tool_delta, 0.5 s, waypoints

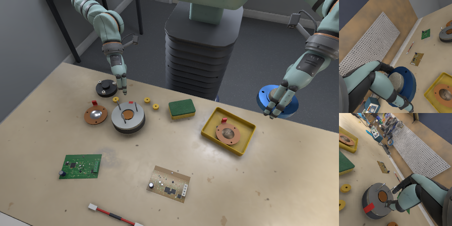R -146 475 428, 4 98 -22, 20 -22 -95, 12, tips 13 22 105, 13 57 106, 5 36 62. L 255 331 270, -1 100 -1, 63 2 78, 81, tips 12 9 104, 17 -89 104, 3 -87 106. Base. Camera 1353, 1 82 57, 100 -2 0

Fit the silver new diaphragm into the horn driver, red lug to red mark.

R383454498498501500500t500500500i500500500m500500500 L500500500500500500489t500466502i499522504m501513501 B500500500
